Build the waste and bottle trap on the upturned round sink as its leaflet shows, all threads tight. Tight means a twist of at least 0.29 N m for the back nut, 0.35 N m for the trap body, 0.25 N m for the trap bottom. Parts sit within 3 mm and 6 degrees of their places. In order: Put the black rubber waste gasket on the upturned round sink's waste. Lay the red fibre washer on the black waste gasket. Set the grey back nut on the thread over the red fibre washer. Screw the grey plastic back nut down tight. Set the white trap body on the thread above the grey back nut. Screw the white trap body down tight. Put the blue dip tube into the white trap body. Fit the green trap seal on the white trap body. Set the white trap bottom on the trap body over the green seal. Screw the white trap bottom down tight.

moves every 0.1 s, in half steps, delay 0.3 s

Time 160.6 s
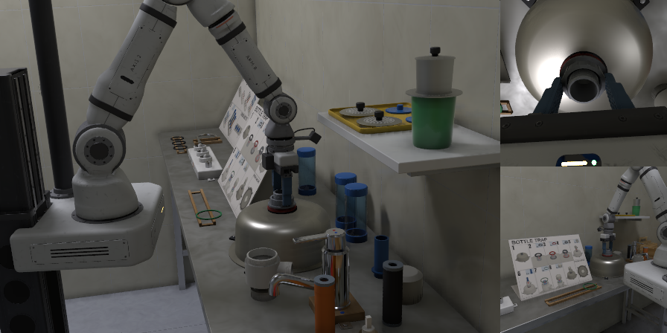C516 R512629618500600501520501402057e457497607

R498500502498616502500
R498500502498616502500
R498500502498614502500
R498500502498614502500
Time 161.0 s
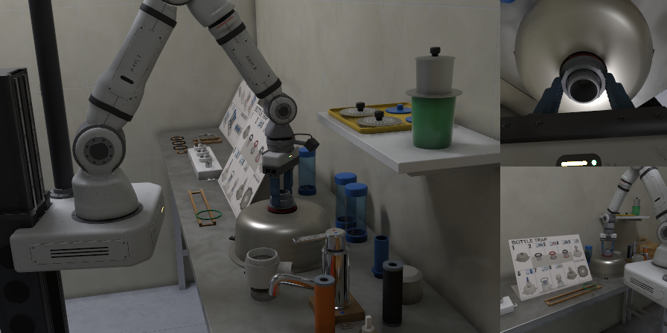C516 R512629618500600501442501419057e457497607

R498500502497614504500
R498500502497614504500
R498500502500614502500
R500500502500616502500
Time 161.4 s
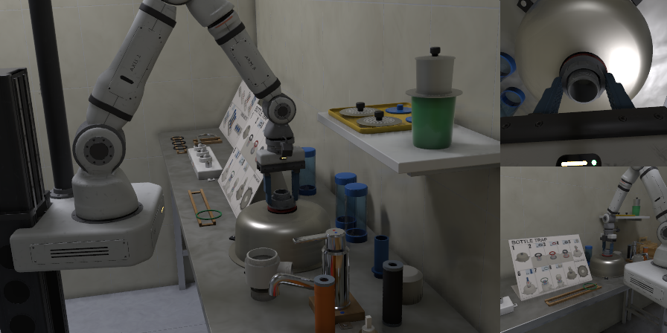C516 R512629618501600501401501488057e457497607

R500500502500616502500
R500500502500590502500
R500500502500546500500
hold
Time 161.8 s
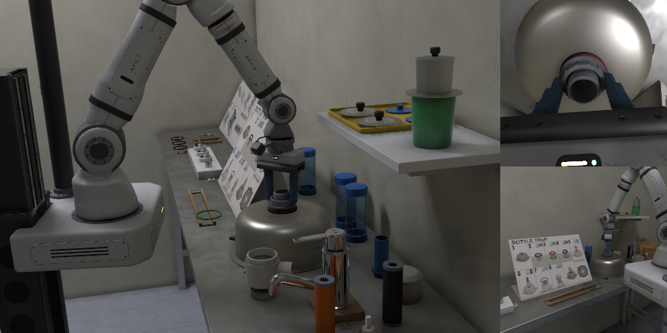C516 R512630618500600500424500565057e457497607

hold
hold
R500500502500500500511
hold
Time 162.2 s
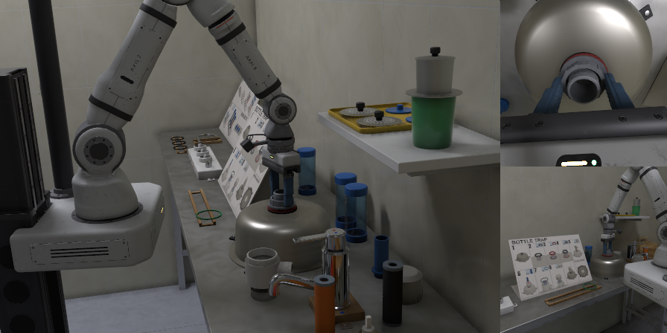C516 R512630618500600500456500590057e457497607

hold
hold
hold
hold
R500500500502474500500
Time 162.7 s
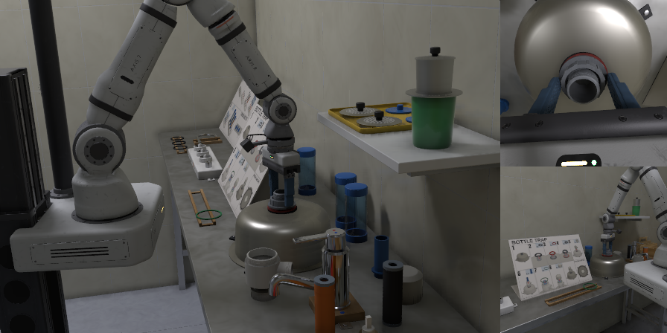C516 R512630618500600500457500590068e457497607

R500500500502430500500
R500500500502398500500
R500500500500388500500
R500500500500386500500
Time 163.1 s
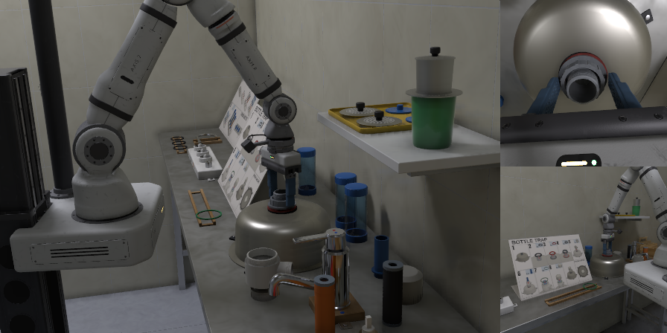C516 R512630618500600501445499584068e457497607

R500500500502386500500
R500498500502386500500
R500498498502386500500
R498500500502386500500
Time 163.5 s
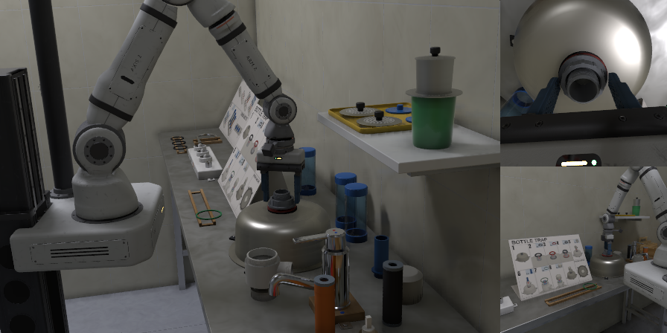C516 R512630618500600500402500518068e458497607

R500500500502386500500
R500500500500386500500
R500500500500386500500
R498500500502386500500
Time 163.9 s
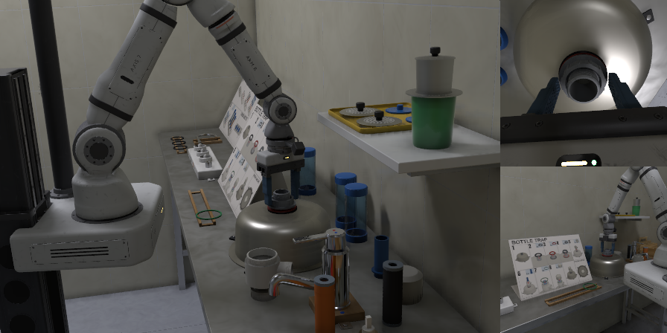C516 R512630618500600501420500440068e458497607

R500500500502386500500
R500498500502386500500
R500500500502384500500
R500500500502386500500
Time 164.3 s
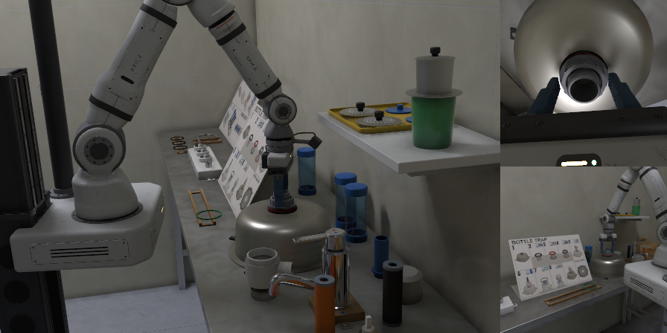C516 R512630618500600500489500401068e458497607

R500500500500386500500
R500498500500386498500
R500500500502386500500
R500500500502386500500
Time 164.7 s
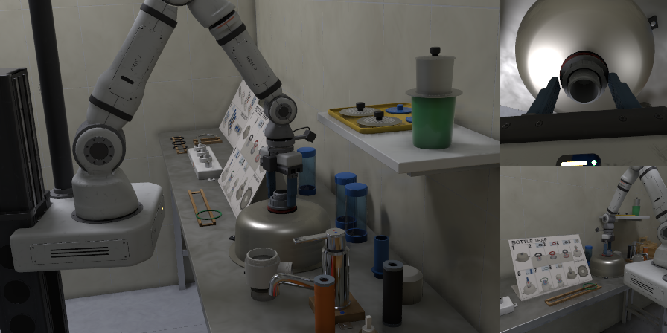C516 R512630618499600501566501425068e458497607

R500500500502386500500
R498498500500386500500
R498498498500386498500
R500500500502410500500
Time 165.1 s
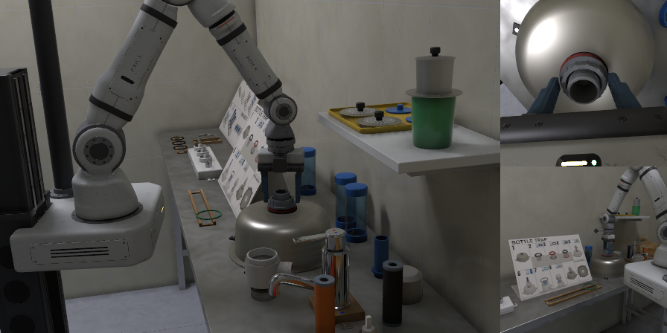C516 R512630618499600501600501498068e458497607

R500500500502454500500
hold
hold
R500500500
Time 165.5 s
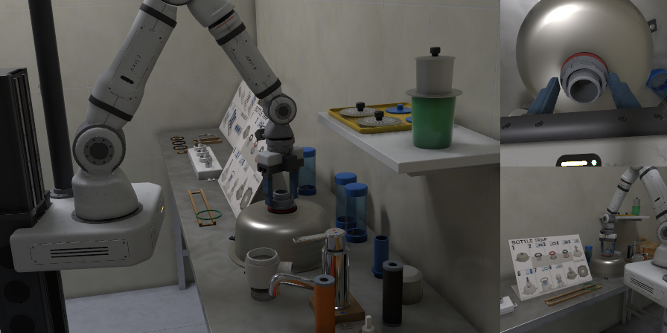C516 R512630618499600500578500563068e457497607

R500500500500500500477
hold
hold
R500500500
hold
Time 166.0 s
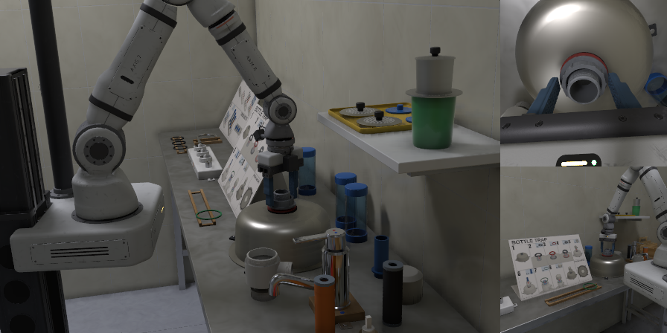C516 R512630618500600501577500564068e457497607

hold
R500500500500524500500
R500500500498568500500
R500500500498602500500
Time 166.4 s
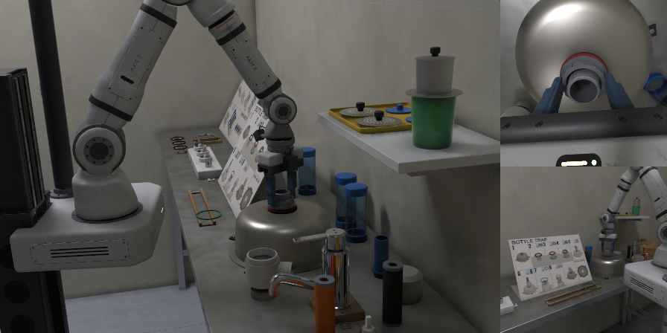C516 R512630618500600501577500564056e457497607

R500500500498614500500
R500500500498614502500
R498500500498614502500
R498500500498614502500
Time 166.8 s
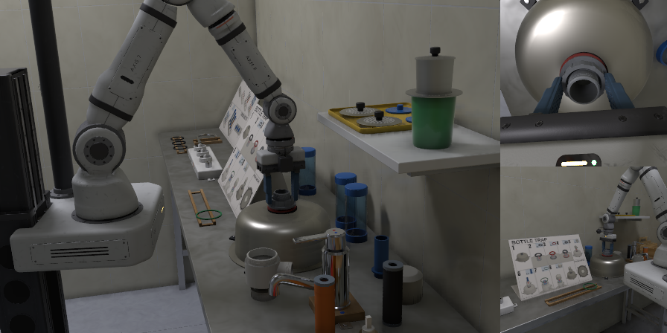C516 R512630618500600501598500517056e457497607

R498500500498616502500
R498500500498616502500
R498500500498614500500
R498500500498614500500
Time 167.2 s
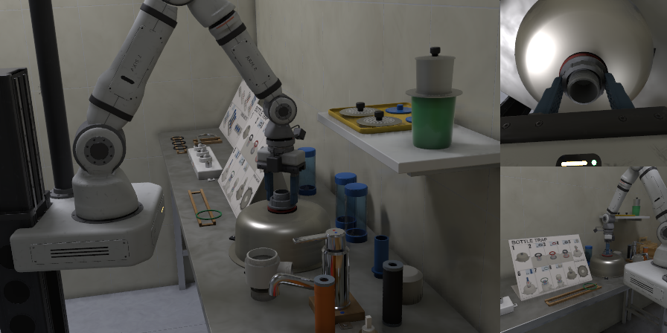C516 R512630618500600501580500440056e458497607

R498500500498614502500
R498500500498616502500
R498500502498616502500
R498500502498614502500
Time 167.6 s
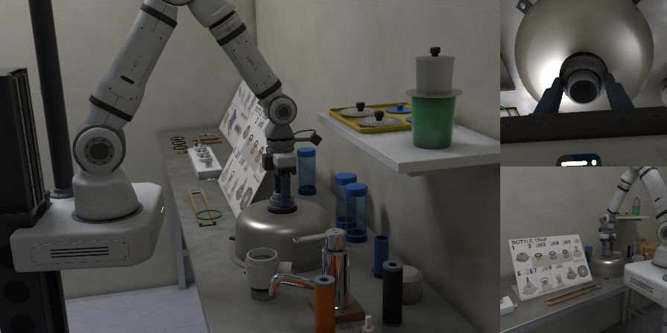C516 R512630618500600501509501400056e458497607

R498500502498614502500
R498500502497614504500
R498500502497614504500
R498500502497614504500
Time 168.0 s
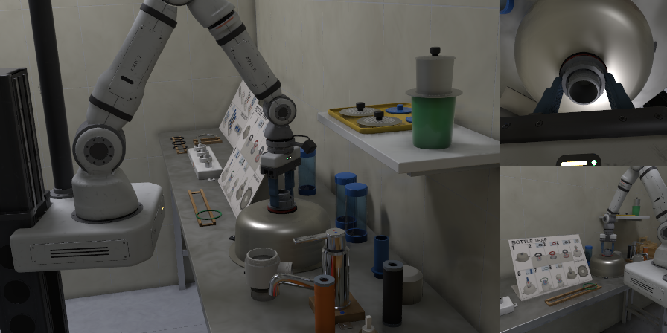C516 R512630618501600501433502426056e458497607

R498500502497616504500
R498500502499616504500
R498500502499614504500
R500500502499614504500
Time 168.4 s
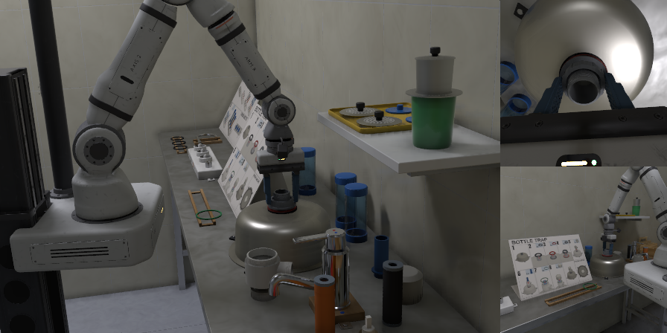C516 R512630618501600501400501499056e457497607

R500500502500616502500
R500500502502590502500
R500500502502546502500
hold
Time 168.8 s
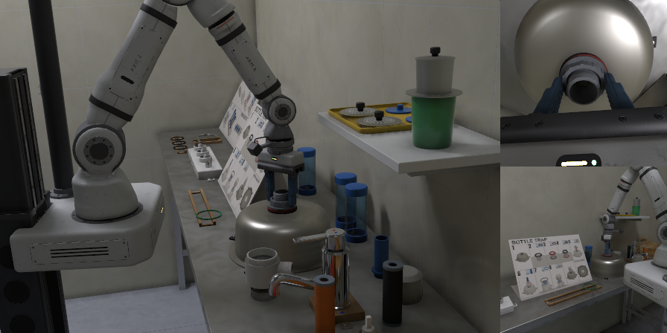C516 R512630618500600500432501573056e458497607

R500500502502502500500
hold
hold
R500500502502500500511
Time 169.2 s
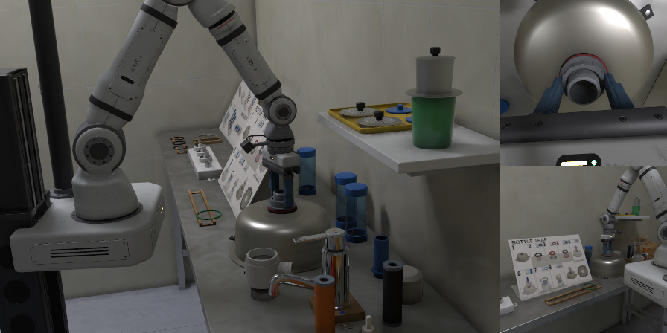C516 R512630618500600500457500590056e458497607

hold
hold
hold
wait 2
R500500500500476500500
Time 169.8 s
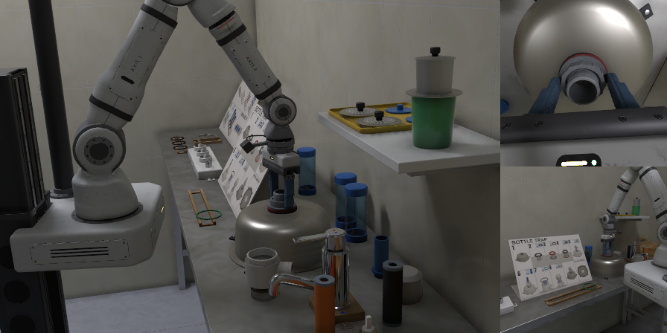C516 R512630618500600500457500590067e458497607

R500500500500432500500
R500500500502398500500
R500498500502386500500
R500498500502386500500
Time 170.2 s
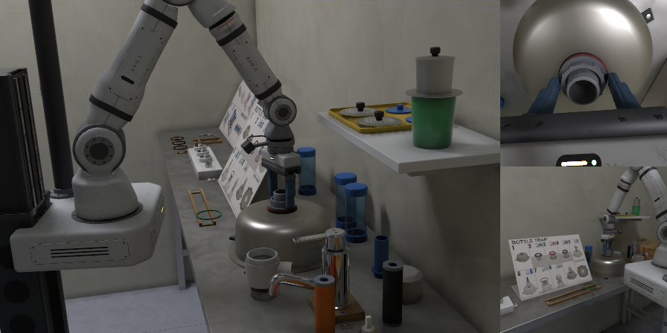C516 R512630618500600500446500584067e458497607

R500500500500386500500
R500500500500386500500
R500500500502386500500
R500500500502386500500
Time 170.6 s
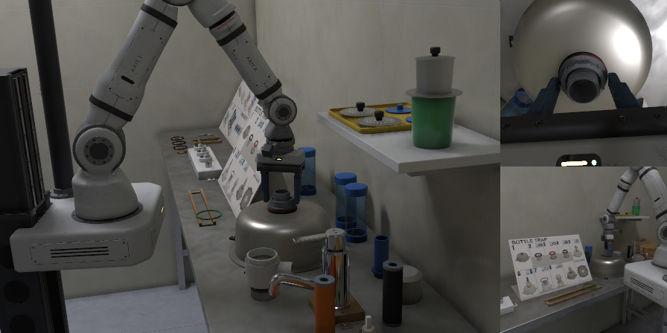C516 R512630618500600500402500520067e458497607

R500500500502386500500
R498500500502386500500
R500500500502388500500
R500498500500386500500
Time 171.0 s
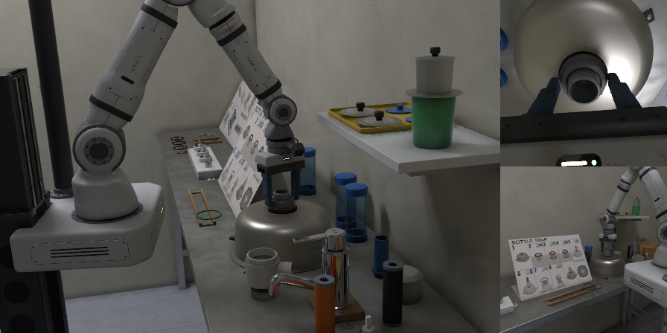C516 R512630618500600500419500441067e458497607

R500498500500386500500
R500500500502386500500
R500500500502386500500
R500500500502386500500
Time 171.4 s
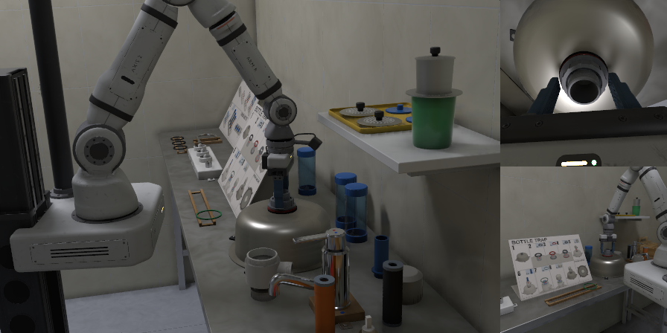C516 R512630618500600500488500401067e458497607

R500500500500386500500
R500500498500386500500
R500500500502386500500
R498500500502388500500
